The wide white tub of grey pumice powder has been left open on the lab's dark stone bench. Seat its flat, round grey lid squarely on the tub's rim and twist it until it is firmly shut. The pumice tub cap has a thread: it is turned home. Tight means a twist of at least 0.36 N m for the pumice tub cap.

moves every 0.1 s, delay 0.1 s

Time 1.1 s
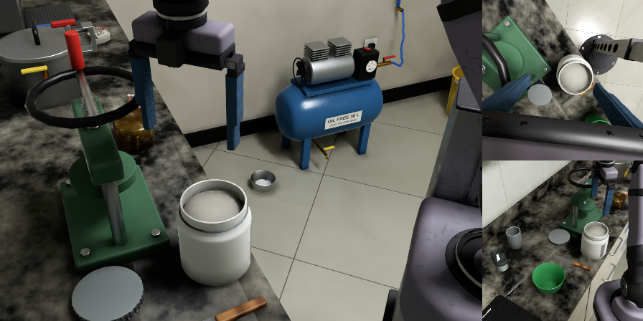C537 R480603407499600500593501462128e546521369

hold
R499501495500497500500
R498501488500493500500
R497502480500489500500
R496503473500485500500
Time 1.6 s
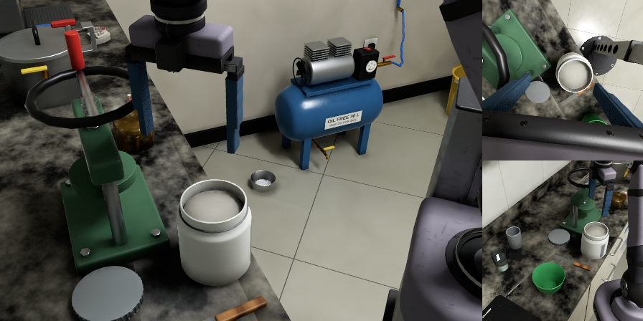C537 R480604403499600500595501469128e547520368

R494505468500483500500
R492507466500482500500
R489509465499482500500
R486510466499483500500
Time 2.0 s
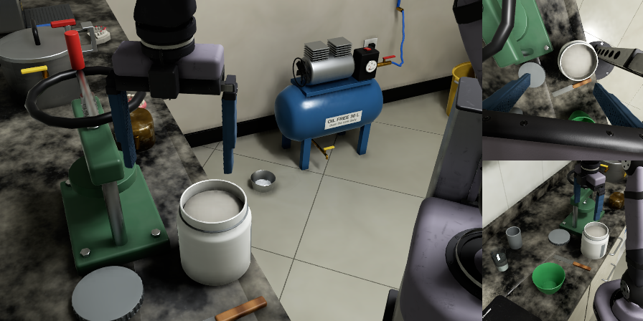C537 R477606389499600500600501494128e547519363

R483513470500483500500
R480516473500483500500
R476519479499483500500
R472521486499483501500
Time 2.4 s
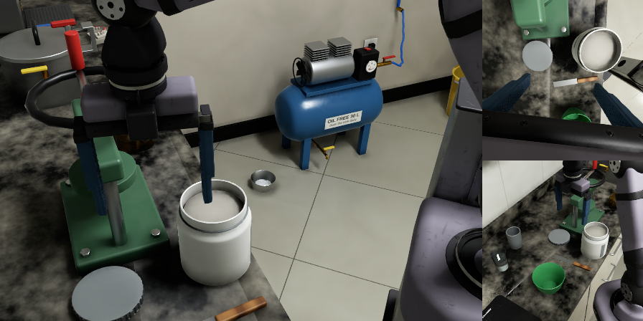C537 R469612376500600500598500520128e542521359

R472524492499483501500
R474526496499483500500
R476529499500483500500
R479531502500483501500
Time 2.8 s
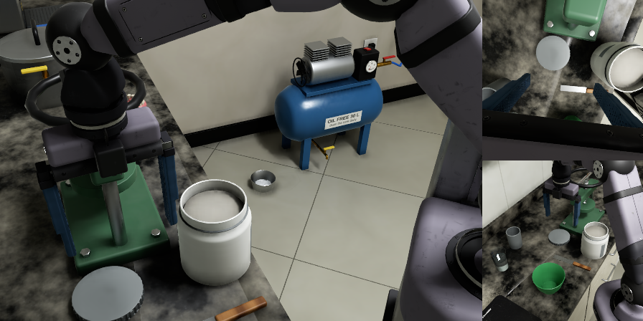C537 R457623373500600499589500545128e531529360

R483533504500483501500
R486534506500483501500
R488535507500485501500
R491534508500488501500
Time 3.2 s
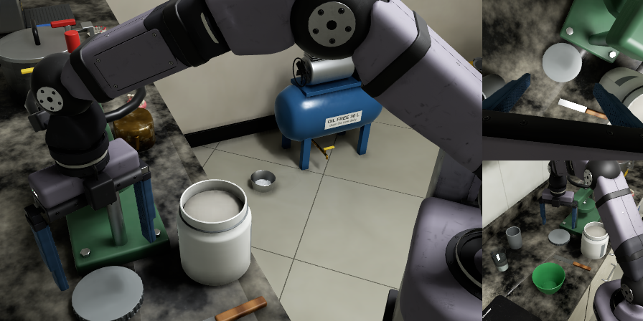C537 R450638374500600500574500567128e521538361

R493529507500492501500
R496523506
R497516504
R499510503500500500500
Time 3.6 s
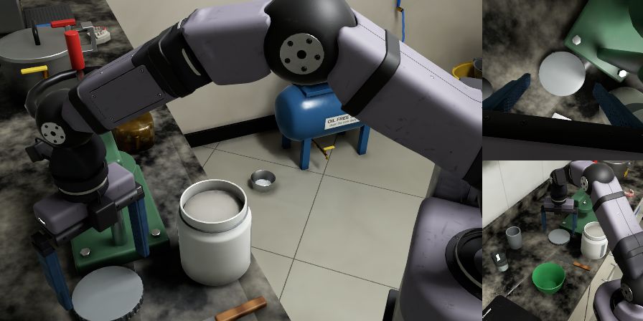C537 R448650377500600499567501574128e516546364

R499505502
hold
R500500500
hold
hold
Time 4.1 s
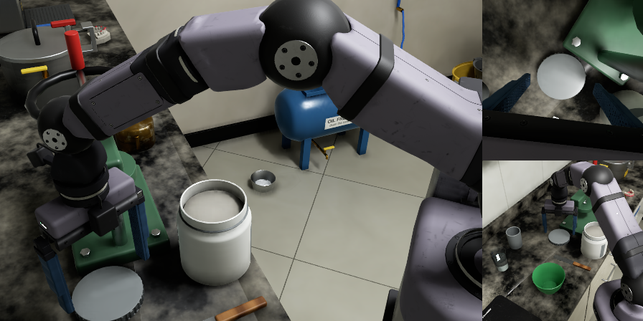C537 R447652378500600499567501574128e515548364

R500504500
R499509500
R499515500
R499519500
R499519500
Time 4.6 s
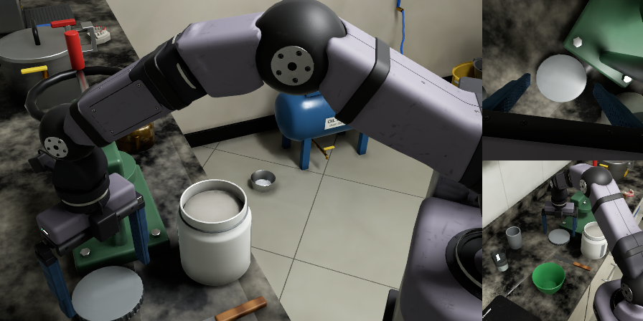C537 R447656378500600499567501574128e514550364

R500515500
R500510500
R500506500
hold
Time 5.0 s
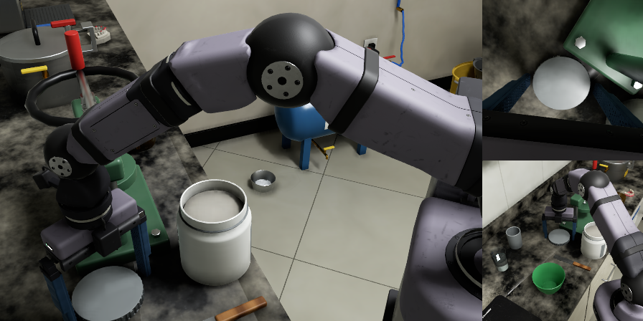C537 R447662378500600499567501574128e512553365

R500501500500500500460
R500501500500500500460
R501502500500500500460
R501502500500500500490
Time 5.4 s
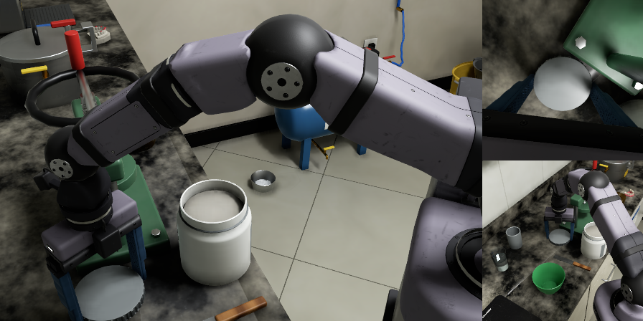C537 R447663378500600500568501574108e512554365

R501502500500500500490
R501502500500500500490
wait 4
R501491499
R502479497
R501466496
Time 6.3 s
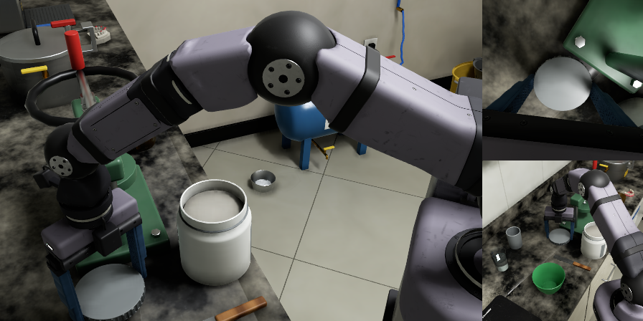C537 R447660378499600500568501574108e512553365

R502458495
R502451495
R504448495
R510448497
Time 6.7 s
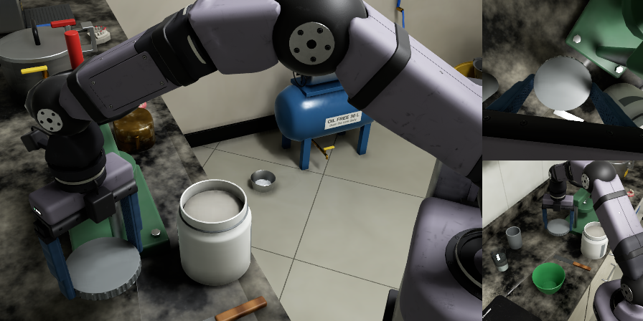C537 R448641376499600500568501574108e518543363

R519452501
R532467509499501499500
R543481516499502499500
R548492522500502499500
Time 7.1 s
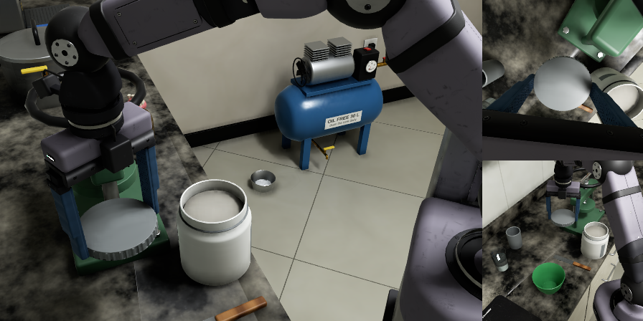C537 R459623378499600499568501573108e528531362

R547498526500503499500
R544501529500503499500
R541501530500503499500
R535502527500503499500
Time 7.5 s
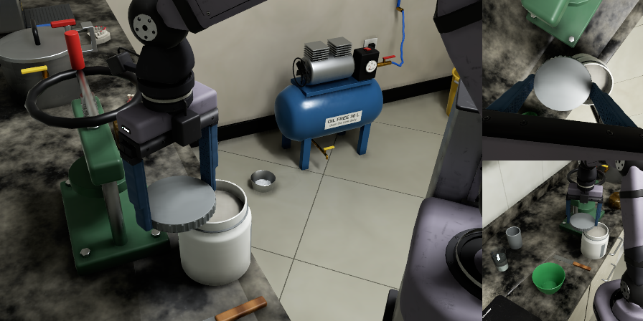C537 R478622390499600499571501570108e543522364

R526504521501503500500
R516507514501503499500
R508507508
R503505503500501500500
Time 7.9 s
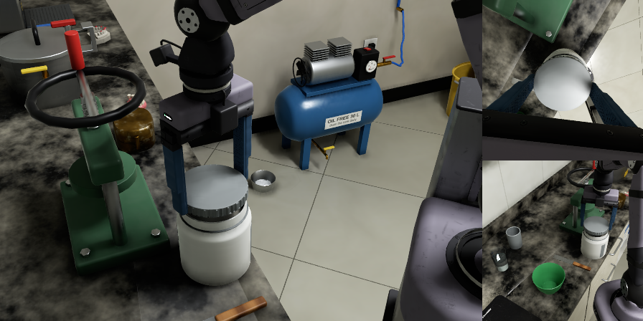C537 R488624398500600499574501567108e549519366

R501502501
R501501500
hold
hold
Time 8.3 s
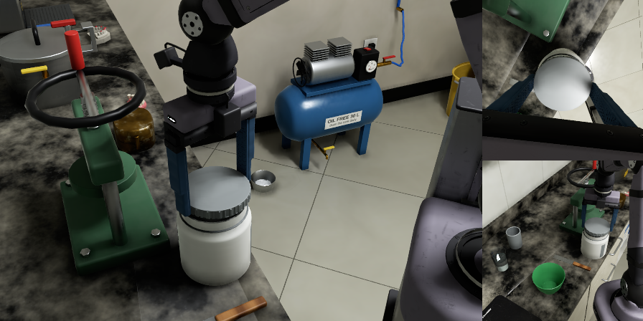C537 R489626398499600499575501567108e549519367

hold
R499501500
R498503500
R498504499
R499504499
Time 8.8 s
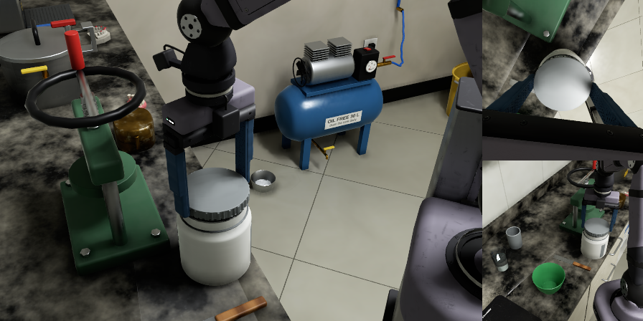C537 R488626398499600499575501567108e548519367

R500505500
R500505500
R500505500
R500505500
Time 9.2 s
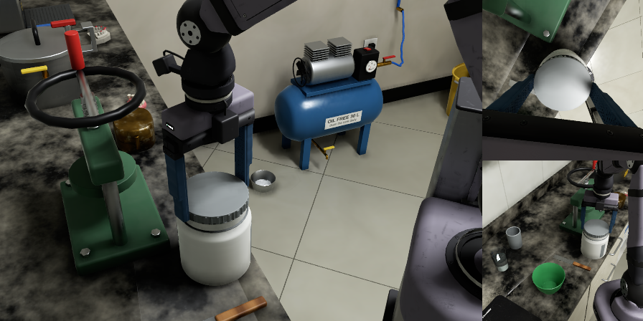C537 R488628398499600499575501567108e547520367

R500505500
R500504500
R500503500
hold
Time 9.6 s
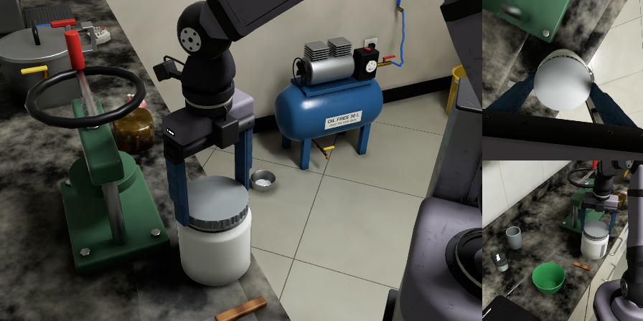C537 R488630398499600499575501567108e547520368

R500501500
hold
hold
R500502500500508500500
R500505500500520500500
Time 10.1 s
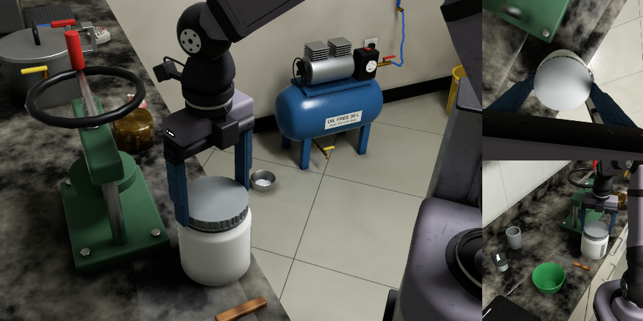C537 R488630398499600500575501567108e547520368

R500507500500531500500
R500507500500539500500
R500508500500542500500
R501508501500542500500
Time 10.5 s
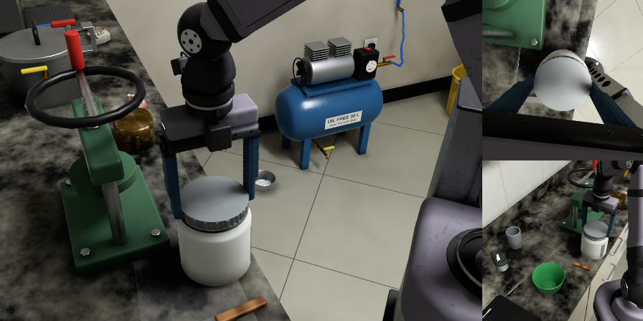C537 R488631398499600500595501530108e546520368

R501508501500542500500
R501508500501543500500
R501508500501543500500
R501508500500542500500
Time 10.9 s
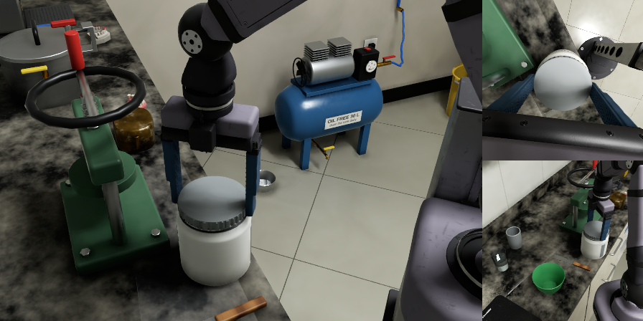C537 R488631398499600500595501468108e547520367

R501508500500542499500
R501508500501543499500
R501508500501543499500
R501508500501543499500
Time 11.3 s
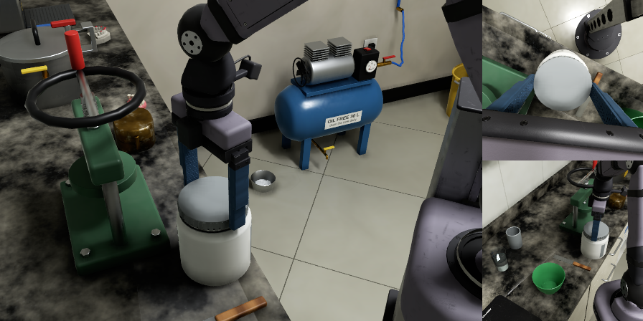C537 R488631398499600500557501418108e546520367

R501508500501542499500
R501508500501542499500
R501508500501543499500
R501508499501543499500
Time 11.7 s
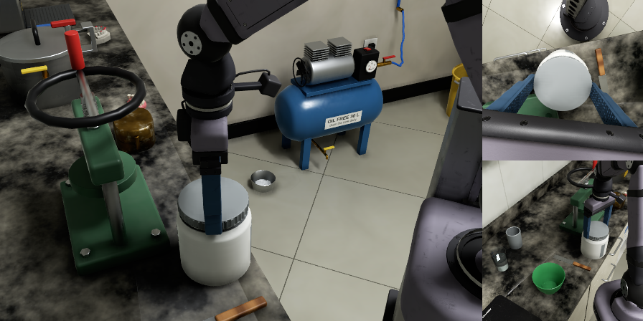C537 R488631398499600501497501400108e546520367

R501508499501543499500
R501508499501542499500
R501509499500542499500
R501508499500543498500
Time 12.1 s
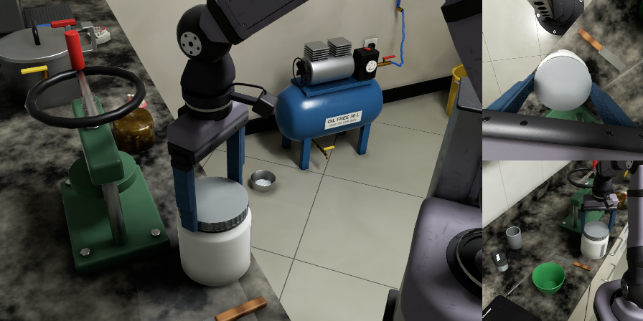C537 R488631398499600501439500421108e546521367

R501508499500543498500
R501509499500542498500
R501509499500542498500
R501509499500542498500
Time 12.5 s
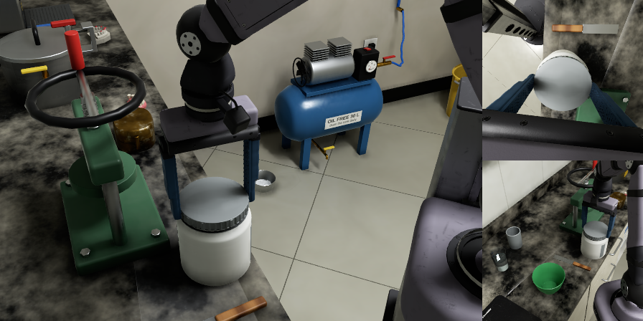C537 R488631398499600500404500473108e546521368

R500508499500541498500
R500508499500538498500
R500508499500532499500
R500509499500526499500
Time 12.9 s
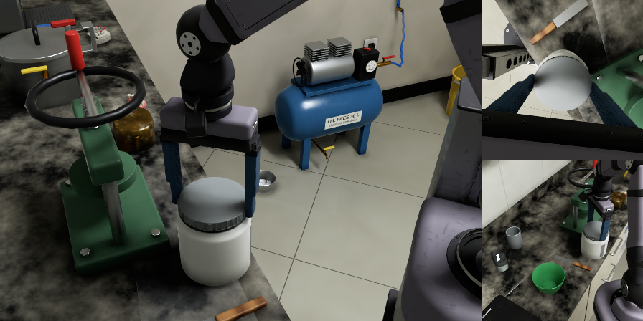C537 R488631398500600500405500532108e546521368

R500509499499521499500
R500508499499517499500
R500509499500515499500
R500509499499513499500
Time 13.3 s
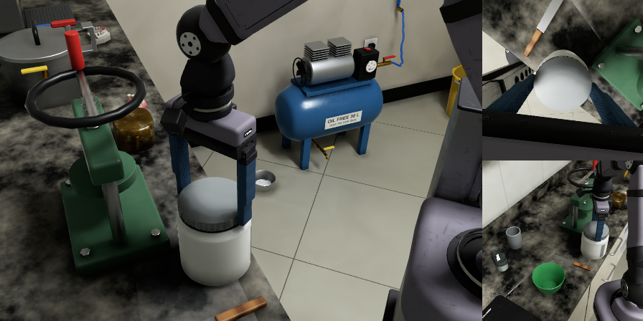C537 R488631398500600500419500559108e546521368

R500508499499510499500
R500508499500508498500
R501509499500507498500
R499500500500498500500
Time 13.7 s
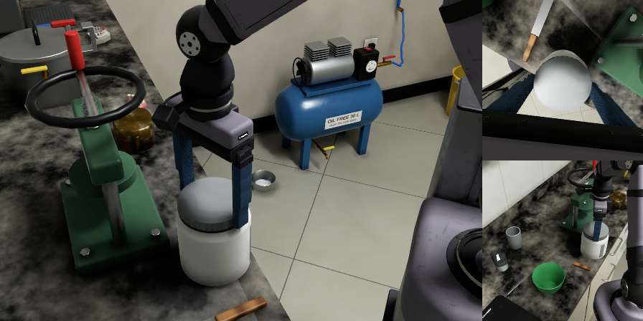C537 R488631398500600500428500569108e546521368

hold
hold
hold
hold
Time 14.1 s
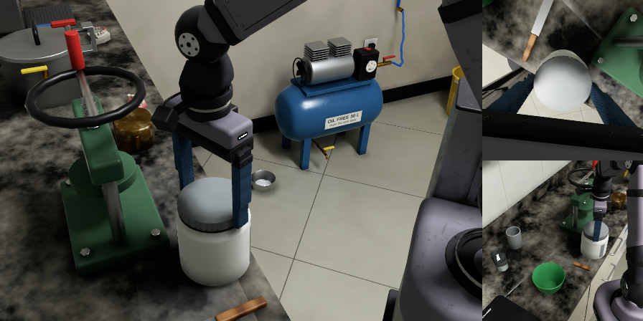C537 R488631398500600500427500568108e546521368

R499500500499500500520
hold
hold
hold
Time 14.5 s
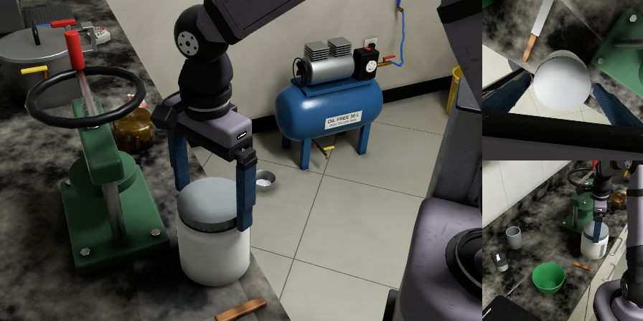C537 R488631398500600500427500568128e546521368

R501497500
R500488500
R500477500
R500466500
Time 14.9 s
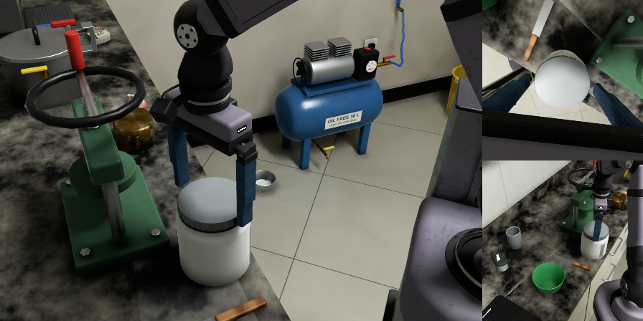C537 R488628398500600499427500568128e547520367

R500460500
R500459500
R500464500500500500500
R500472500
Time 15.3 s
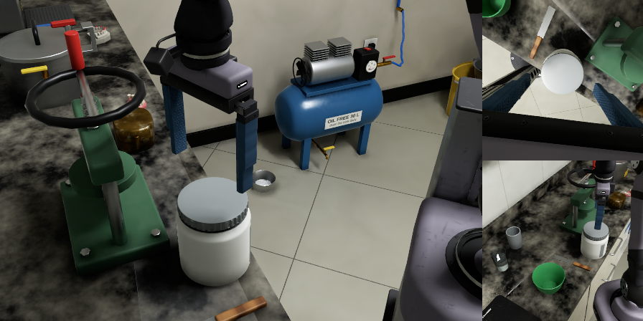C537 R488610398499600500427500568128e552517364

R500482500
R500492501
hold
hold
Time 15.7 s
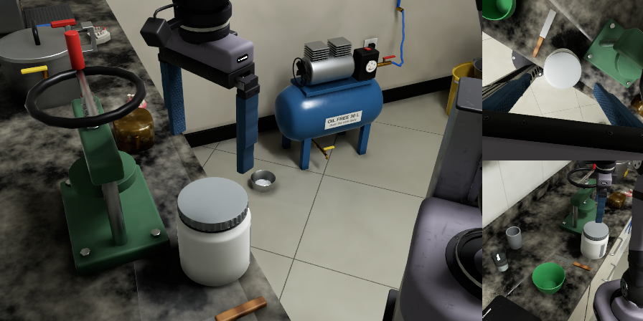C537 R488604398499600500427500568128e554516363

hold
hold
hold
hold
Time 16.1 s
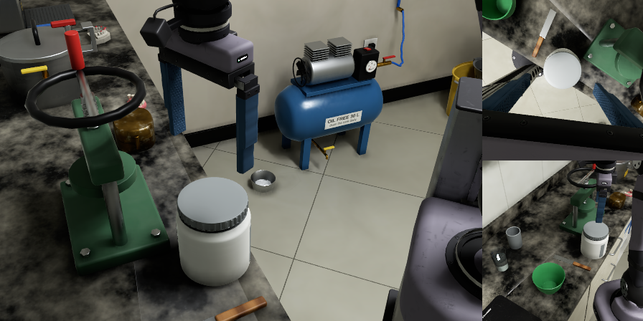C537 R488604398500600500427500568128e554517363

hold
hold
hold
hold
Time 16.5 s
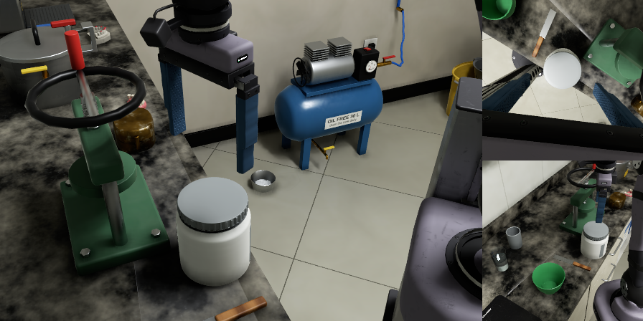C537 R488604398500600500427500568128e554517363

done
